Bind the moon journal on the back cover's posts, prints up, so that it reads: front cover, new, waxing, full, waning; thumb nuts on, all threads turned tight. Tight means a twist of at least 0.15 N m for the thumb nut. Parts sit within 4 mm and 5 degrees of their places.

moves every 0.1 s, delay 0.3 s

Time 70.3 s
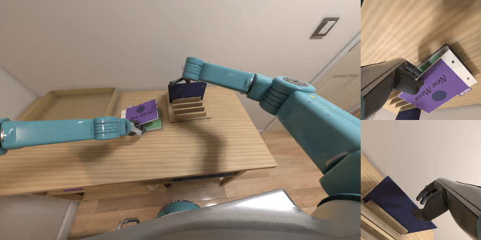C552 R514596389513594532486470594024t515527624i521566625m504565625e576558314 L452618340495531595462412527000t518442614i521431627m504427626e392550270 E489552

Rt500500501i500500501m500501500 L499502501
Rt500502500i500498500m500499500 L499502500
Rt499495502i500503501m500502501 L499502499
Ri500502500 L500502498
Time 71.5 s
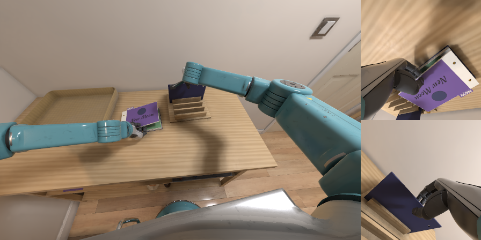C552 R514599389513594532486470594021t515529625i521565625m504565625e575559314 L452622340495531595462412527000t518442614i521431627m504427626e392552270 E489552

Rt500506500i500495500m500495500 L500501501495502499500i499511498
Ri500495500e500495501 L500502502491504499500m502508498
Rt500505500i500495500m500495500 L499502502489504498500m502508498
Rt500505500i500495500m500495500e501493502 L499503502488504498500
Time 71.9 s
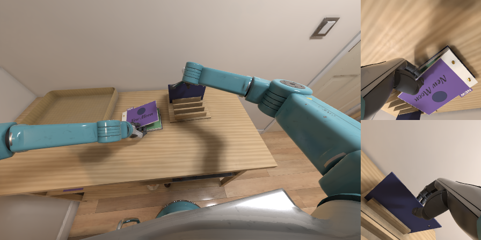C552 R514599389513594532486470594021t515529625i521565625m504565625e575559314 L452622340495532595462412528000t518442614i521431627m503429625e393552270 E489552

R500501500499500500500t500505500i500494500m500495500 L499503503487504498500e508481510
Rt500505500i500494500m500495500 L499503503488505498500
Rt500505500i500494500m500495500 L498502503488504498500
Rt500501500i500498500m500495500 L498503503487504497500
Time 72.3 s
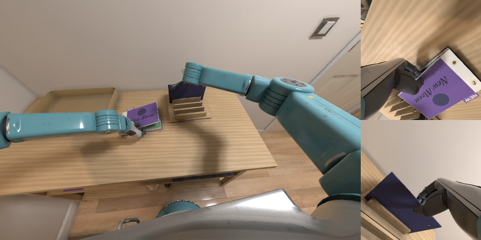C552 R514599389513594532486470594007t515536625i521558626m504559625e575557315 L452623341501546589462418543000t518442614i521431627m506429626e394546273 E489552

R500500500t501509497i499494498m500498499 L499503503487505497500
Rt502517493i499490495m500496497 L500504503488505498500
Rt503524489i499487493m500495496 L500503502492503498500i499509499m500509497
L500503500
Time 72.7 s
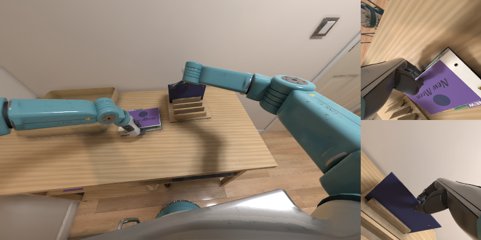C552 R513599389513594532486470594000t515539626i522554627m504554626e575556315 L451625342508560579463428559000t517442613i521430627m506426627e397541276 E489552

Rt502523490 Lt502494496
Rt502521492
R500498500t502520492i497486494m501493497 Lt502495497i500508499m499507498
R500489499498500500500 Lt501498499i500502500m500502499
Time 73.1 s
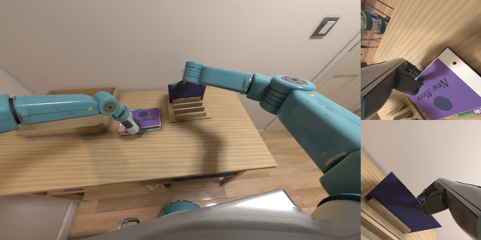C552 R514599389513594531486470594000t516541624i523553626m504554625e575556315 L451625342513568572464435567000t517441613i521427628m507425627e399543278 E489552

R500478498496500500500 Lt500499500i500499500m500499500
R501471498496500499500 Lt500501500i500498500m500498500
R501467497497500499500 L500502499i500497500m500498500
R500463496497500500500 L501502494t501502500i500496500m500497500
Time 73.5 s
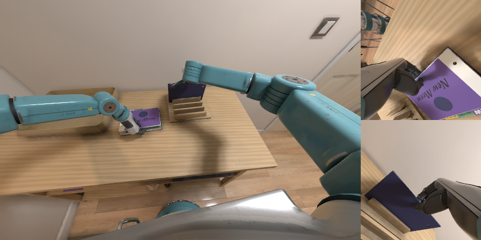C552 R514597389513594530486471595000t516541624i523553626m504555625e576555315 L452626342513568572464435567001t517442613i521427628m506426627e399543278 E489552

R500459495 L503502488t500516506i500494499m500496499
R501454494 L503502485t499527509i500495498m499497498
R501451494500499499500 L502501485t498526509i500497498m498501499e496494497
R501451493500497500500 L503497486t499519506i500499499m498503499
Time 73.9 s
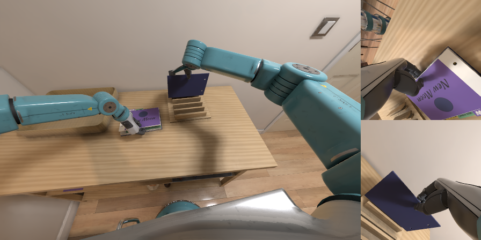C552 R514584387514596526486476596000t516541624i522553626m505554625e576548316 L452626341513568572464436568004t517444613i521428627m507423627e399543277 E489552

R501454491501495500500 L503490488t499510503i500503500m498505500
R502464489503491501500 L503482487t500506501i500504500m499505499
R502475487504485502500 L503475488501502500500m500505499
R502488485505479502500 L506473488504507500500t500502500m500504500
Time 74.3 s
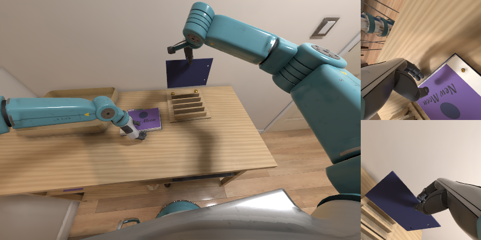C552 R514564384513596526484477596000t516541624i522553626m505554625e577538317 L453626335513569572464436568032t515471623i521425625m505422626e397540276 E489552

R503496483506476503500e537513488 L508475489507512500500
R503501481508474505500e539519485 L509478490509517500500t500501500
R504502479509473507500 L509479490511519499500
R504504477510474509500 L510479490512520499500
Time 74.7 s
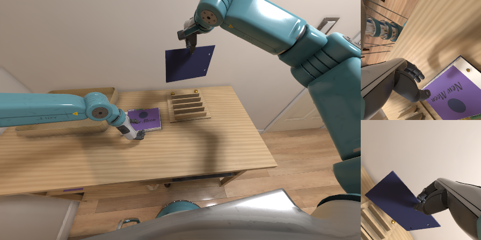C552 R515552379505594533465471589000t516541624i522553626m505554625e586535314 L455616330516567573467434568033t515476624i521428625m504428625e393535272 E489552

R504505476511475512500 L510479490511520499500
R505507475511475514500 L510478491511520499500
R505507477510477515500 L509479492511519499500e494492490
R503504484506484512500 L507486494508513500500e495494493
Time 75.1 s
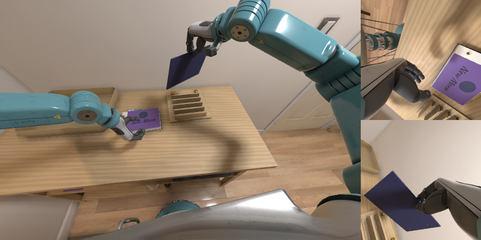C552 R515552371482588543438456565000t516541624i522553626m505554625e603542306 L460606326536555575484424563033t515477624i521429625m504429625e389531267 E489552

R502502492503492507500 L504493496504507500500e497498496
R499503495502495504500e506494495 L502496498502504500500
R497502494502495504500e506479496 L501495499502504500500
R500502495501495504500e507470495 L502496498502504500500
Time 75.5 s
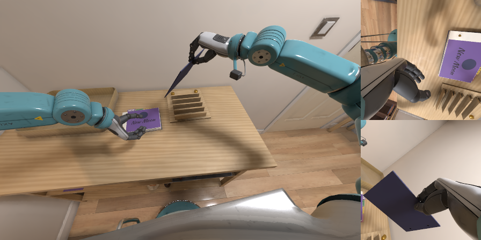C552 R516554362453576545432436537000t516541624i522553626m505555625e616547296 L464598322556544571499415553033t515477624i521429625m504429625e385529263 E489552

R499501495501495505500 L502495499502504499500
R500502495501496504500 L502496498502504500500
R504502496501496504500e500463497 L502496498502503500500
R505501497501496504500e498462497 L502496498502503500500e499501499
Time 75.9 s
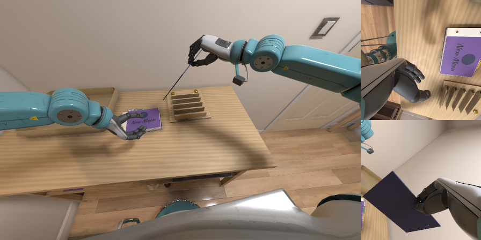C552 R515555359445572543434431530000t516541624i522553626m505555625e619540294 L465596321560542568502414550033t515477624i521429625m504429625e385529262 E489552

R504502495501495504500e498475498 L502495498503504500500e497499497
R503505491503492509500e500497499 L504490497505509499500e497498495
R503508483505486516500 L508483495508515499500
R504511478504482520500e501526503 L510479492511519500500
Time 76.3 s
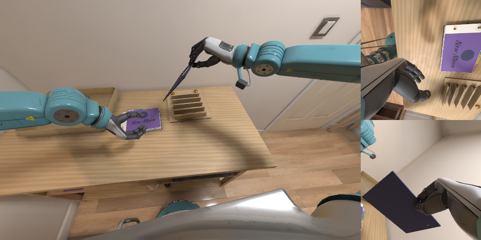C552 R516555358439567541437427526000t516541624i522553626m505555625e619527292 L466594320563540567504412548033t515477624i521429625m504429625e384529261 E489552

R503511478503481521500e498533507 L511477492512520500500
R503512479502483522500e492528511 L511477492511520499500
R502511481501484522500 L510477492511520499500
R502510482500485521500 L510477492512520499500
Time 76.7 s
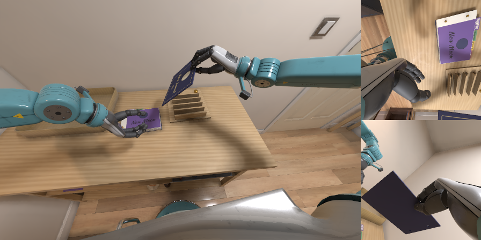C552 R517557351419550531450414510000t516541624i522553626m505555625e619531293 L470587318576532557512408536033t515477624i521429625m504429625e383527259 E489552

R501510483499486520500 L511478493512520499500
R501509486499488519500 L508484495508514499500
R500508488498490516500 L504493498503506500500
R500507489498492513500
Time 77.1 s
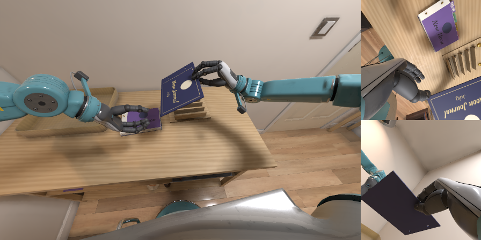C552 R517561341403522510478402500000t516541624i522553626m505555625e615541298 L475577313590524537519403515033t515477624i521429625m504429625e381527256 E489552

R500505491498493511500t503520492i497485493m500492496 L500500500
R500504494499495508500
hold
hold
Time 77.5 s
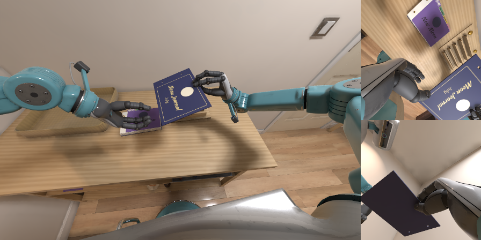C552 R518563335400498495501400501000t516541624i522553626m505555625e608550302 L477573312594521527520402505033t515477624i521429625m504429625e381527256 E489552

hold
L508496490499500501500t500501500m500499500
L515492480497500502500
L518490476496500503500
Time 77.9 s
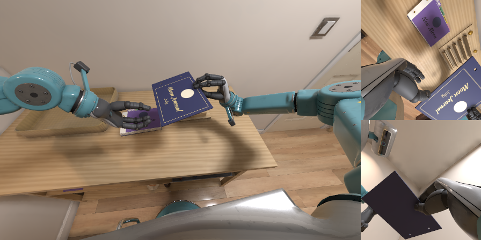C552 R518564333401491490508400502000t515541624i518553625m504554625e605553303 L477573312594521527520402506033t515477624i521429625m504429625e381528256 E489552

L518490478496499503500
L518492486e512484510
L518494494499500501500e512487512
L517495501e513489513
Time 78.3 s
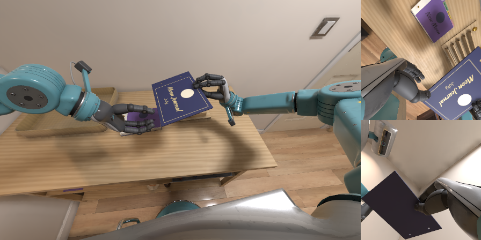C552 R518564334401492490508400502000t514541624i518553625m504554625e605553304 L481571306594523526522403508034t515478624i521429625m504428626e383524257 E489552

L516496504
L516497505
L516496505
L510498503
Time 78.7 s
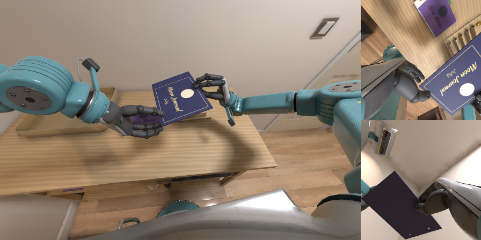C552 R518564334401492490508400502000t514541624i518553625m504554625e605553304 L489567302593527526525404511035t515478624i521429625m504428626e388518262 E489552

hold
hold
hold
L500500500t501493500i500507500m500503499
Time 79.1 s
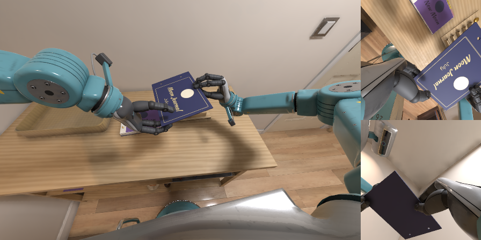C552 R518564334401492490508400502000t514541624i518553625m504554625e605553303 L495566304593527526525404511035t515478624i521429625m504428626e393516267 E489552

Lt501488501i501506501m500503500
Lt503478495i501506501
Lt504476492i500507500
Lt504476491
